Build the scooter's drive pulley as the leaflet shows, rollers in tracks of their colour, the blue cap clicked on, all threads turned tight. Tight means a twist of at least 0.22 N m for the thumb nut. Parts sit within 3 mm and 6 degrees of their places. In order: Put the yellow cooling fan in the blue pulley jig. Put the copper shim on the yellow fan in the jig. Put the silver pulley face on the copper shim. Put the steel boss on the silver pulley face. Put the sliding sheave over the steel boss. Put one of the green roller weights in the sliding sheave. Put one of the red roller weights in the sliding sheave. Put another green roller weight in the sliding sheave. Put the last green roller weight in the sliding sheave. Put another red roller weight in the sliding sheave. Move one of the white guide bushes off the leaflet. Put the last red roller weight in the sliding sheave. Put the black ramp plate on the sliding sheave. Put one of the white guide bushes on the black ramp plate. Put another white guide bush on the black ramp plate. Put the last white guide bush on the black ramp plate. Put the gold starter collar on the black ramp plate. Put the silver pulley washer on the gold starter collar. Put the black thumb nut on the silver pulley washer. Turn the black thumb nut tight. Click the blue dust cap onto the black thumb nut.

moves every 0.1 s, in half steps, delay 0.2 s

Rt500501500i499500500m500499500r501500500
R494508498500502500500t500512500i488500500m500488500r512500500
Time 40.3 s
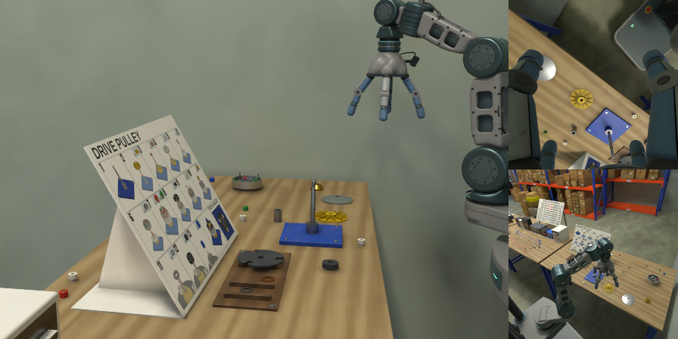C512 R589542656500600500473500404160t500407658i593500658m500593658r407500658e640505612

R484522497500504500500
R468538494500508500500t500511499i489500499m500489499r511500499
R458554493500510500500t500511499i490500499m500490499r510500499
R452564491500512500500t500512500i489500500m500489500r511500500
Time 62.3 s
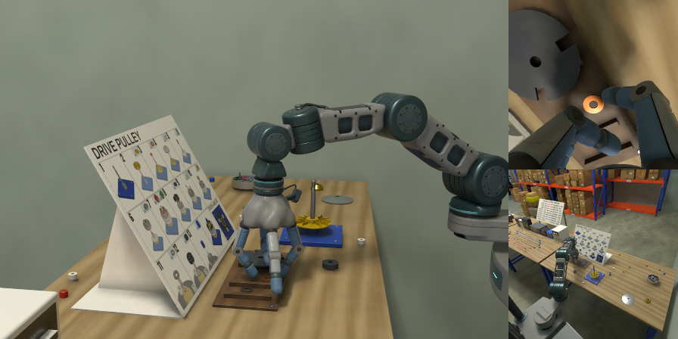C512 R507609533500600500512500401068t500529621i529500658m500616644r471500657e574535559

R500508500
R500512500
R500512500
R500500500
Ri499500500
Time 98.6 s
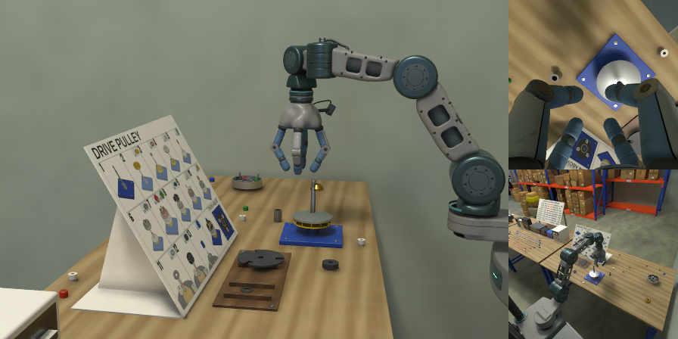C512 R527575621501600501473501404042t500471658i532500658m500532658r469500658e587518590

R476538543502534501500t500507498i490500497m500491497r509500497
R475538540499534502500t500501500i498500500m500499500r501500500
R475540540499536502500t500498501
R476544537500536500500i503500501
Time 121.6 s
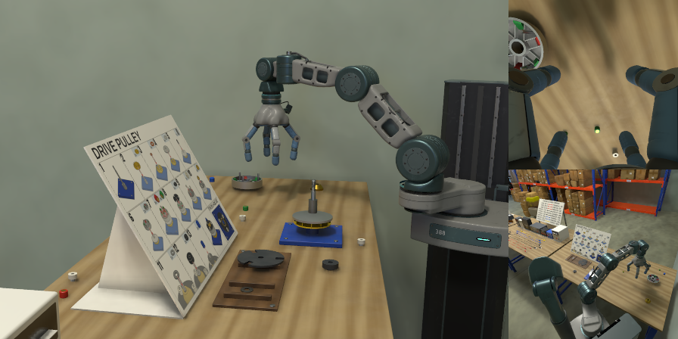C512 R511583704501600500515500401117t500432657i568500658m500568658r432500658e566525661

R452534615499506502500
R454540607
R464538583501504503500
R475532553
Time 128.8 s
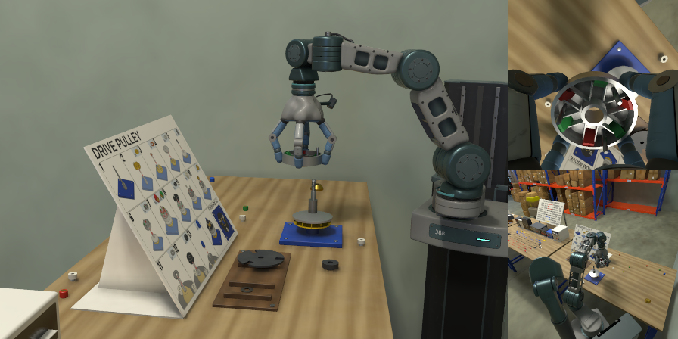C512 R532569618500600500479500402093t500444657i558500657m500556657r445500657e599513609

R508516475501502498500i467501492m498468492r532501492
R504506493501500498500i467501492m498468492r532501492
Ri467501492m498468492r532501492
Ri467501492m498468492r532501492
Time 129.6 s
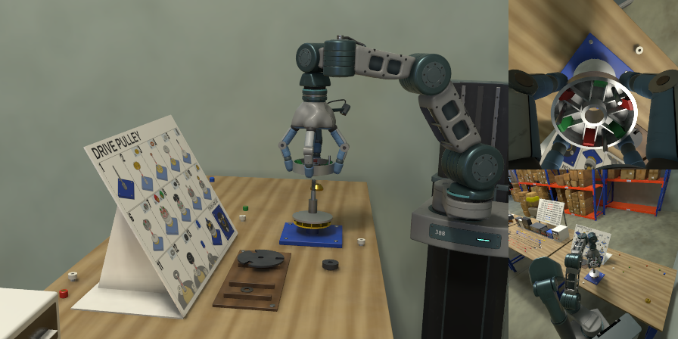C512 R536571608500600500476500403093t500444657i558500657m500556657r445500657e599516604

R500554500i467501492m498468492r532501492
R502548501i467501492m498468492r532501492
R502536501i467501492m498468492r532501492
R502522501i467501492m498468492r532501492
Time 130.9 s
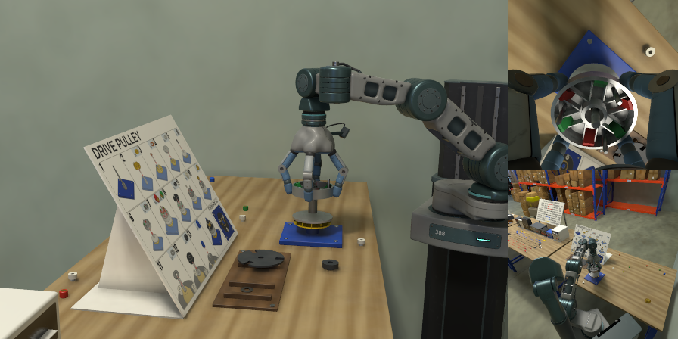C512 R536586607500600500476500403093t500444657i558500657m500556657r445500657e597530602

R500510500i467502492m497468492r532502492
R499510502i467502492m497468492r532502492
R502510501i467502492m497468492r532502492
R502510501i467502492m497468492r532502492
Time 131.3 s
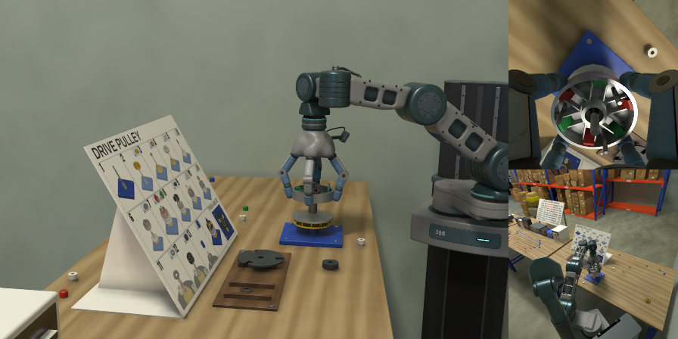C512 R536589607500600500476500403093t500444657i558500657m500556657r445500657e597532602

R500510500i467502492m497468492r532502492
R500510500i467502492m497468492r532502492
R500510500i467502492m497468492r532502492e509512505
R500510500i467502492m497468492r532502492
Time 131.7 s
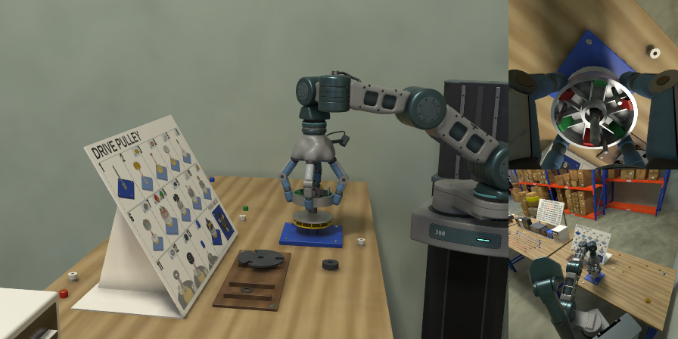C512 R536591607500600500476500403093t500444657i558500657m500556657r445500657e597535602

R502510501i467502492m497468492r532502492
R500510500i467502492m497468492r532502492
R500508500i467502492m497468492r532502492
R500506500i467502492m497468492r532502492
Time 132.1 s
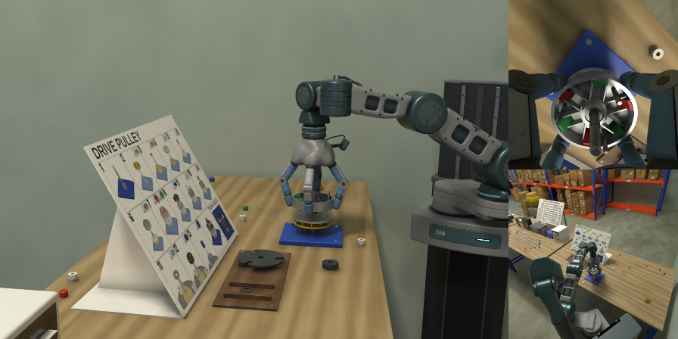C512 R536594607501600500476500403093t500444657i558500657m500556657r445500657e598538602

Ri467502492m497468492r532502492
Ri467502492m497468492r532502492
Ri467502492m497468492r532502492
Ri467502492m497468492r532502492
R500500500t500514498i478501496m498478496r521501496
Rt500503500i495500500m499495500r505500500
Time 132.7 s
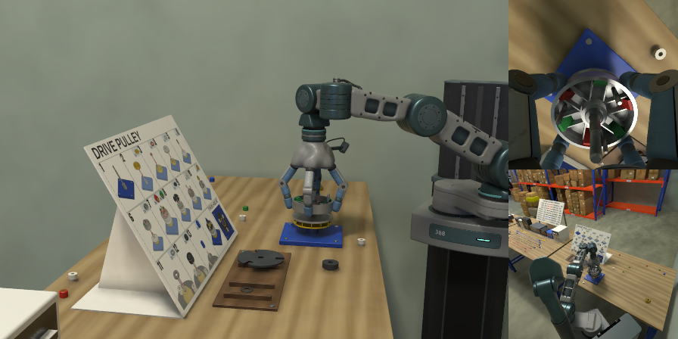C512 R536595607500600500476500403096t500442657i559500657m500557657r444500657e598539602

Rt500498500i502500500m500502500r498500500
Rt500497500i503500500m500503500r497500500
Rt500494500i506500500m500506500r493500500
Rt500493500i507500500m500508500r491500500
Rt500495500i504500500m500506500r493500500
Rt500498500i501500500m500503500r497500500
R500498500
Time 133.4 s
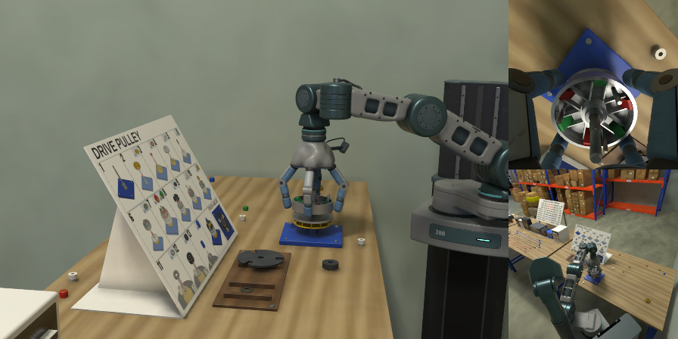C512 R536595607500600500476500403109t500436657i565500658m500564657r437500658e598539602

R500494500
R500478500
R500440500
R500406500
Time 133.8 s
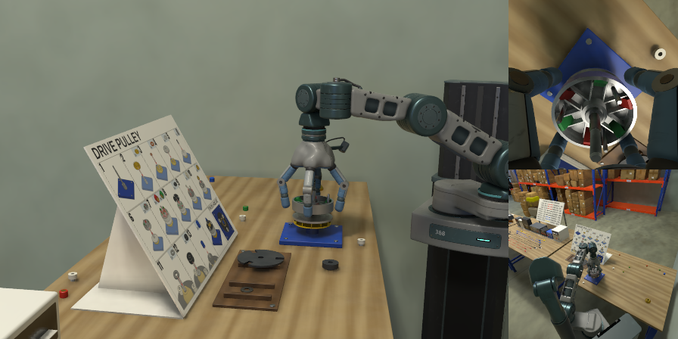C512 R536594607500600500476500403111t500435657i565500658m500565657r435500657e598537602

R500390500
R499404502
R499446502
hold
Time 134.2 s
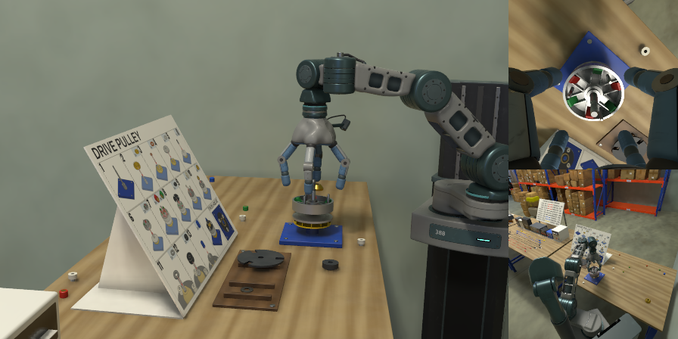C512 R536575607500600500476500403111t500435657i565500658m500565657r435500657e601517604

R503498499
hold
Rt500505500i497500500m500505500r505500500
Rt500516501i488500500m500501501r511500500
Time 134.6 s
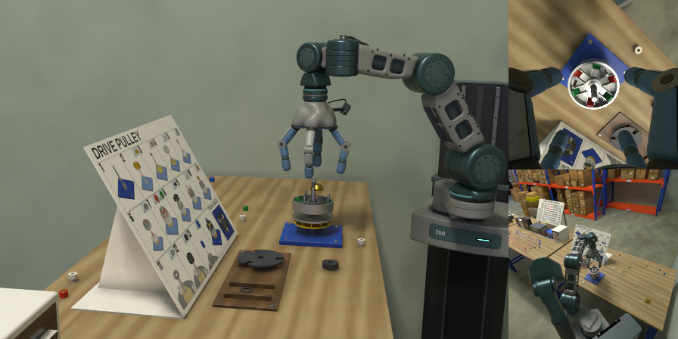C512 R536571607500600500476500403111t500435657i565500658m500565657r435500657e602514605

Rt500506504i495500502m500505500r505500502
Rt500509503i496500502m500505500r504500502
Rt500519497i496500502m500505500r504500502
Rt500521496i494500501m500504500r506500501
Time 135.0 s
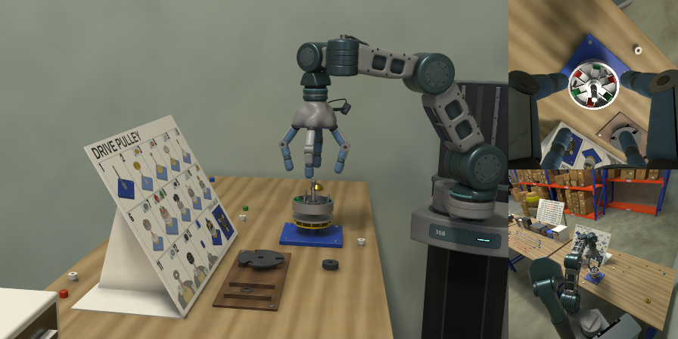C512 R536571607500600500476500403105t500444660i559500659m500569658r442500658e602514605

Rt500521495i493500501m500504500r507500501
Rt500519494i492500501r507500501
Rt500517494i492500501m500504501r507500501
Rt500516494i492500500r508500500
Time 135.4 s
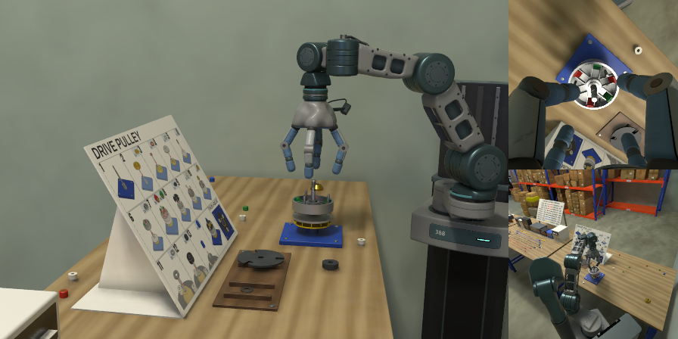C512 R536571607500600500476500403086t500469655i552500660m500574658r448500660e602514605

Rt500514495i491500500m500504500r509500500
Rt500513495i491500500m500505500r509500500
Rt500512494i491500499r508500499
Rt500512493i491500499m500504499r509500499
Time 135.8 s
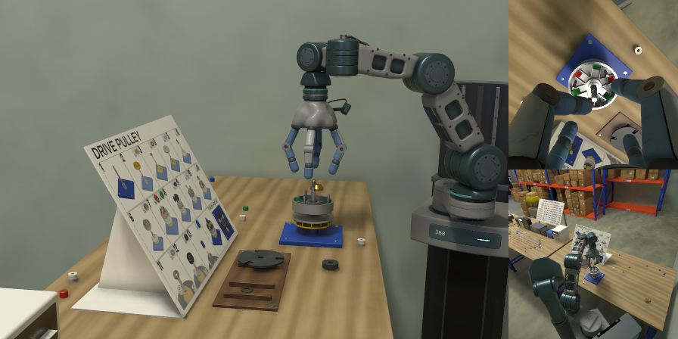C512 R536571607500600500476500403069t500490648i542500661m500578659r458500661e602514605

R496496505501504503500t500512493i491500499m500505499r509500499
R487486521502514507500t500511494i492500499r508500499
R474480542505526512500t500510494i492500499m500503500r508500499
R457482572508540515500t500510493i492500499m500503500r508500499
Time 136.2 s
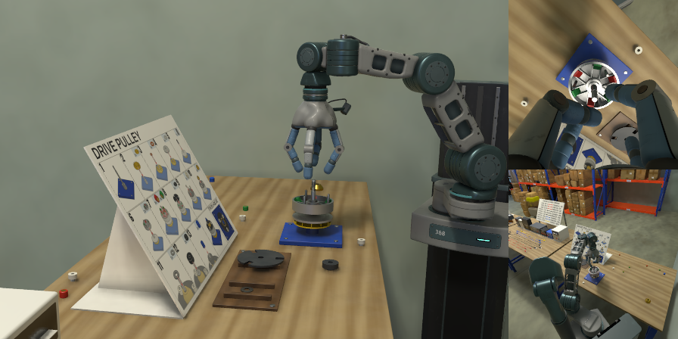C512 R536570608499600500474500403060t500505640i532500660m500584658r468500660e602514606

R444490594509550518500t500510492i492500499m500503500r508500499
R436500604509556518500t500510492i494500499m500503500r506500499e447518523
R436508606510556516500t500510491m500504499e440526525
R436512604510554516500t500509491m500504499e437528527
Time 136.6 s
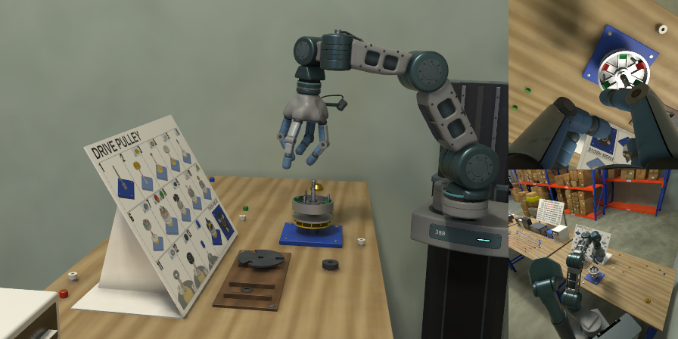C512 R526567624489599507446500416051t500518631i523500658m500588658r477500658e595515610

R438514604510554516500m500504499
R436516604509552518500m500504500
R434520603509550519500m500504499
R436520604506550521500m500504499
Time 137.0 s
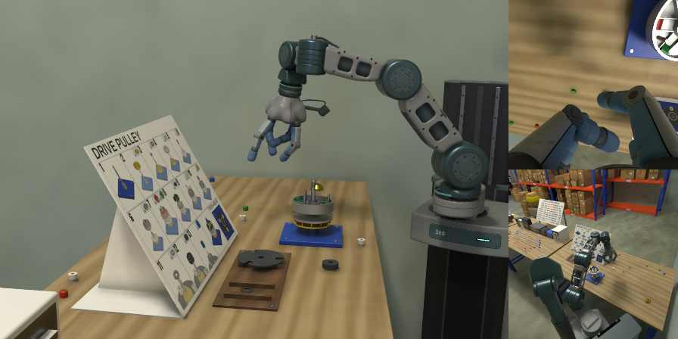C512 R513570647484597519417498444045t500528621i520500658m500593657r480500658e581521617

R438520604506548521500m500506498
R436522604506546521500m500505498e434554544
R435524601506544523500e433560546
R435526601504544526500
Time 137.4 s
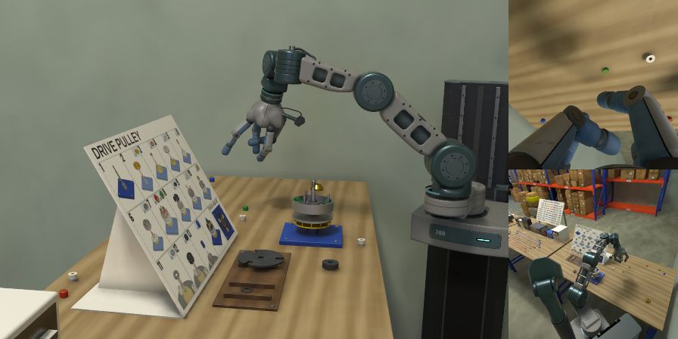C512 R500574669480593530404487476051t500529621i520500658m500599655r480500658e568530626

R437526602504542526500
R437526602504540528500
R435528601503540530500
R435530601503538530500
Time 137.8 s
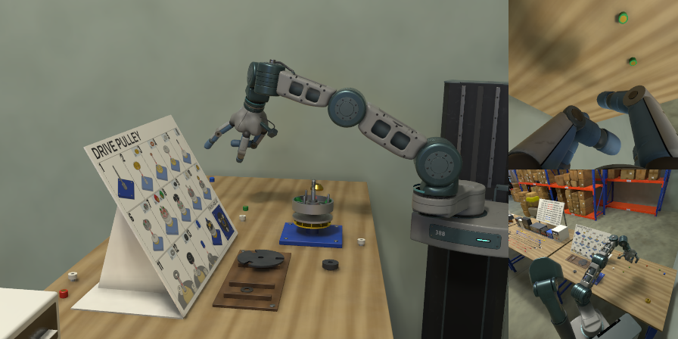C512 R487579691476588540404471507053t500529621i520500658m500600654r480500658e555542637

R437532602503536532500e465550558
R437534602502534534500e480540557
R436534597501534536500e485530556
R434538597501532538500e482534559
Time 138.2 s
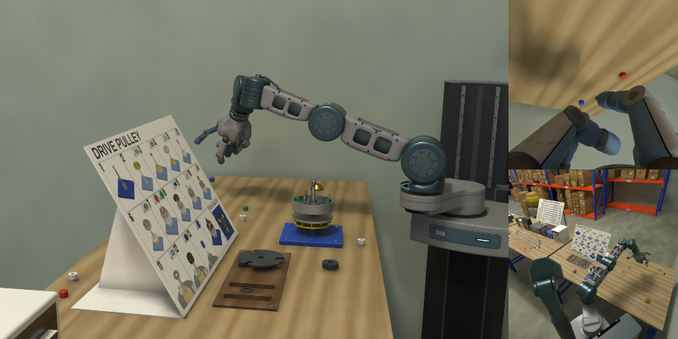C512 R474586713471582549418452532053t500529621i520500658m500600654r480500658e548551650

R436542597498528539500e477540566
R439548594496526539500e479552569
R444552585497524537500e480542565
R456550560497518529500e490528547
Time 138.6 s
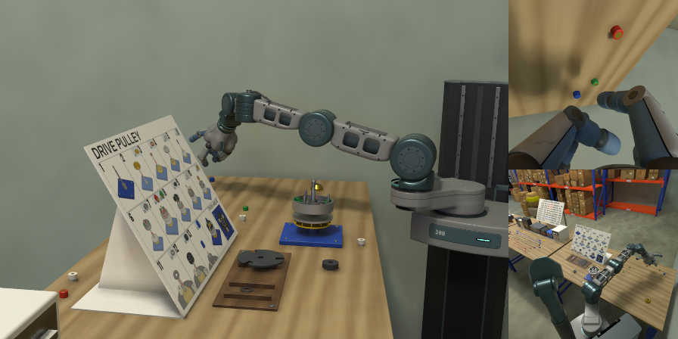C512 R462594734465574557443435549053t500529621i520500658m500600654r480500658e543558664

R473538533498510520500
R486520510
hold
R496500499
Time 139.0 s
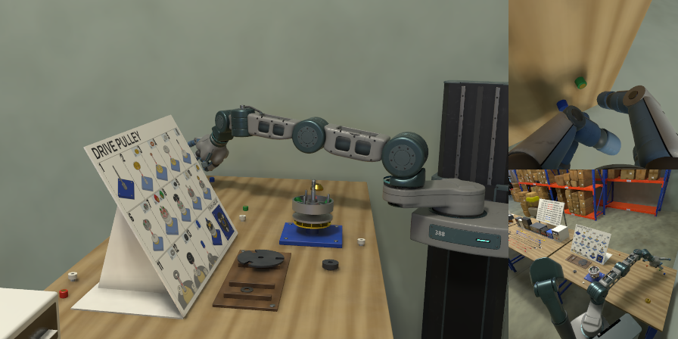C512 R455603746460569561462427557053t500529621i520500658m500600654r480500658e541563671

hold
hold
R499510497
R499524497
R499534497
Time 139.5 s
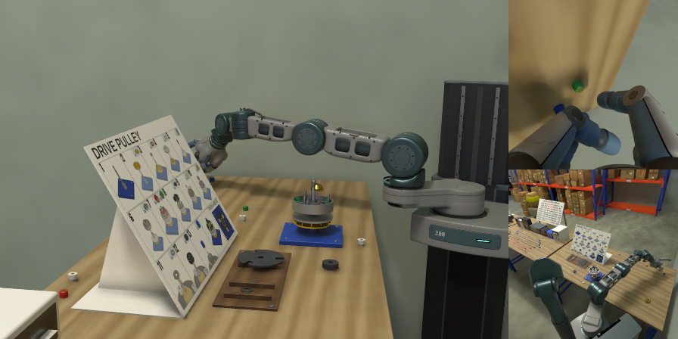C512 R454603746459568560462427556053t500529621i520500658m500600654r480500658e541563671

R501536498
R502528501
R502522501
R500514500
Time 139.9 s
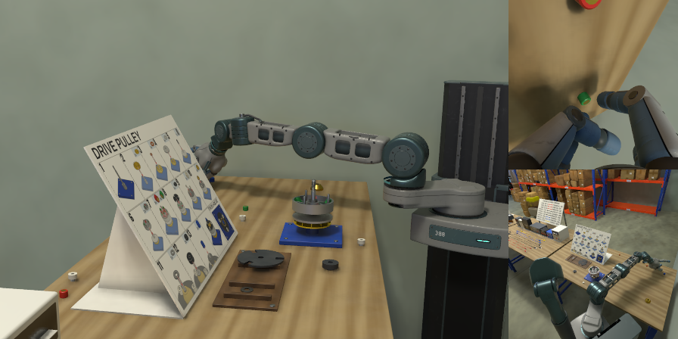C512 R454610746459568560462427556053t500529621i520500658m500600654r480500658e542566671

hold
Ri500500499
Rr501500499
hold
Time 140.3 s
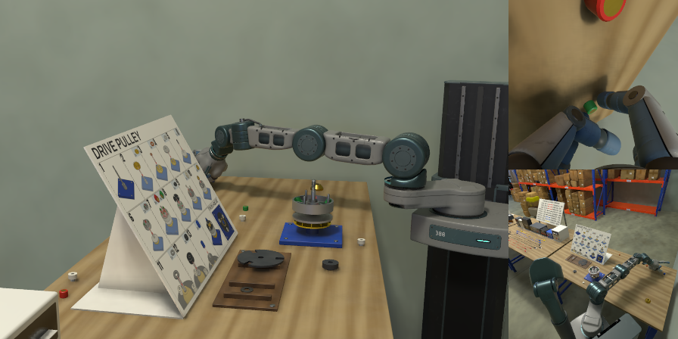C512 R454612746459568560461427556053t500529621i520500657m500600654r480500657e542567671

Ri496500500
Rr504500500
Ri496500500
R500500500i496500500
Ri496500500
Ri496500500r502500500
Ri496500500
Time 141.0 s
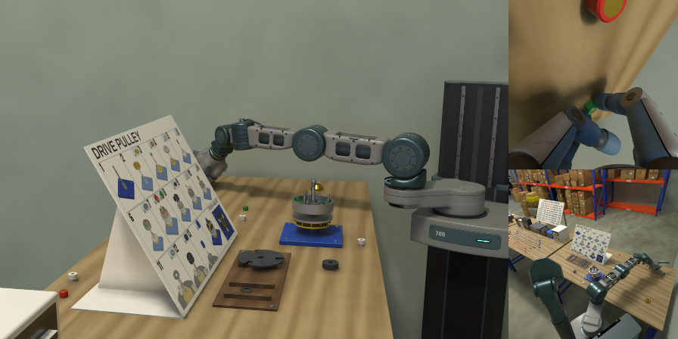C512 R454612746459568560462427556053t500529621i516500658m500600654r483500658e542567671

Ri495500500
Ri494500499
hold
Ri496500498
Rr504500498
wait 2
